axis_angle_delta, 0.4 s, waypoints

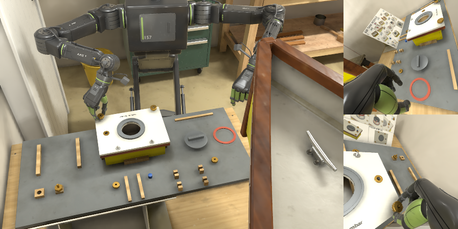R 481 -265 134, 0 2 -100, 71 -71 -1, 11, tips 14 28 124, 16 62 126, 7 45 63, -10 42 56, -22 41 51. L 497 295 191, 1 0 -100, -68 73 -1, 22, tips 15 -21 124, 15 -73 125, 7 -43 74, -10 -40 66, -21 -39 60. Base. Camera 1475 -73 1095, -71 7 -70, 9 100 1

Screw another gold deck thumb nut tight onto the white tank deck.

right position: -0.1 0.2 -0.1; rotation: -0.01 0.01 -1.00 50.9; gripper: 0.0; thumb: 0.4 1.2 -0.3; index: 0.2 -1.3 -0.4; middle: 0.0 0.0 0.0; ring: 0.0 0.0 0.0; little: 0.1 -0.1 0.1
left position: 0.0 0.0 0.0; rotation: -0.61 -0.79 -0.09 0.2; gripper: 2.3; thumb: 0.0 0.1 0.0; index: 0.0 0.0 0.0; middle: 0.0 0.0 0.0; ring: 0.0 0.0 -0.1; little: 0.0 0.0 0.0
base: 0.0 0.0 0.0
